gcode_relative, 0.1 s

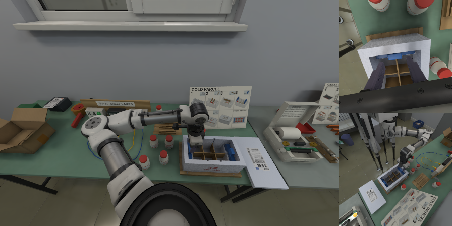R 546 -121 146, 0 -2 -100, 100 2 0, 48. Base. Camera 252 -2 662, 72 -2 -70, -3 -100 0

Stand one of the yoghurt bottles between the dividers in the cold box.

G91 G1 X7.3 Y-5.0 Z3.4 A0.0 B0.2 C2.4 S57.6
